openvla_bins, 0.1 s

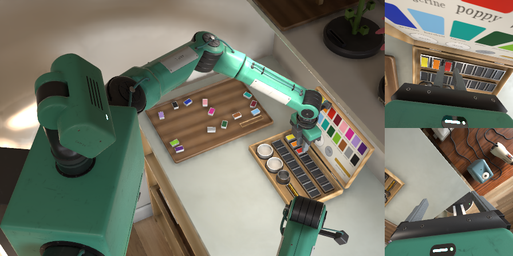R 267 328 1369, 3 64 77, -12 76 -63, 110. L 376 58 1820, 5 64 77, 45 67 -59, 22. Camera 1509, -4 -64 -77

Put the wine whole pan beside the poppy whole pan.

128 128 128 128 128 128 255 121 121 134 129 125 120 51
